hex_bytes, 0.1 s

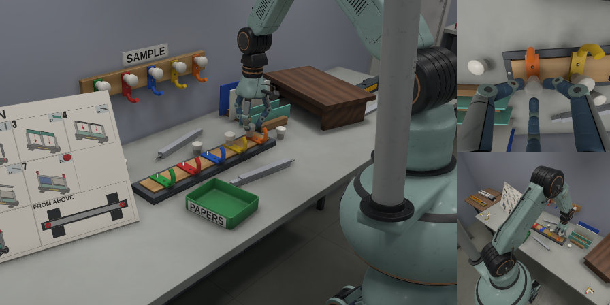R 85 588 1304, 1 100 -1, -97 0 -22, 36, tips 0 -27 147, 23 13 146, -22 13 147. Base. Camera 662, 2 47 88, 100 -4 0

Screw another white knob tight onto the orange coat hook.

80080080080C7FD539BE0800800800800800800800800800800800800
